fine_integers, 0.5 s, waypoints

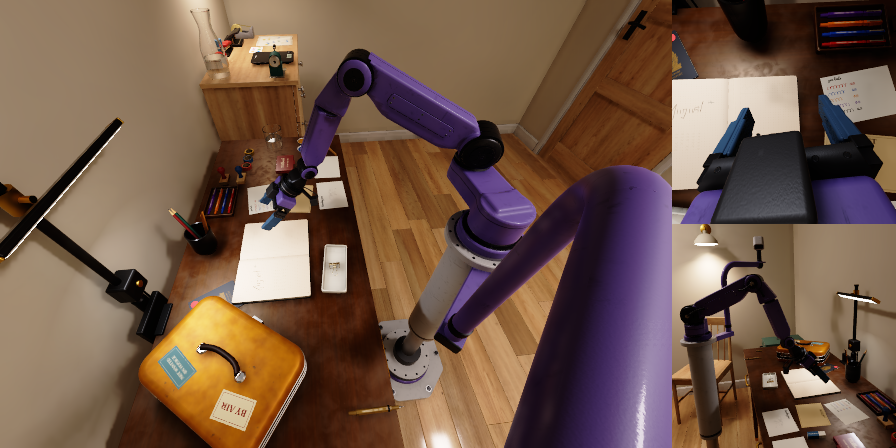R 553 179 82, 47 45 -76, 77 -63 11, 94. Camera 29 479 674, 42 -51 -75, -78 -63 0
55338,17928,8234,-24715,-12401,-9809,9360

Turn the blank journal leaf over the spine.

48154,10779,4898,-25252,-14318,-6178,9360
